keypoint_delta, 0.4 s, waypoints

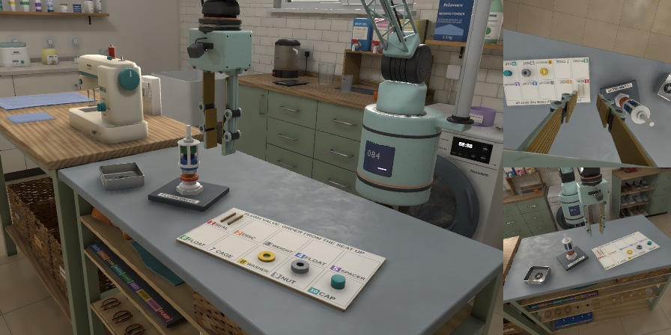R -66 271 946, 0 100 1, -70 -1 72, 51. Camera 477, 1 33 94, 100 -3 0

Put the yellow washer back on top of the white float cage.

R574574384501500496501501496
